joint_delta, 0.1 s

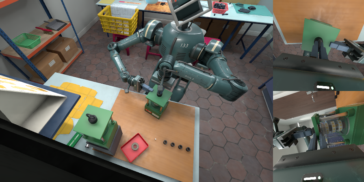R joints 63 43 -80 106 -16 31 -6, 416 34 194, -3 100 0, 0 0 -100, 9. L joints 103 31 -82 104 104 -101 -100, 412 91 235, 0 0 -100, 9 -100 0, 5. Torso joints 345. Base. Camera 823 243 816, -46 -37 -81, -61 79 -1

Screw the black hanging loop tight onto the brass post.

R499499500498499503498491 L497496503493500494460495 B500500500
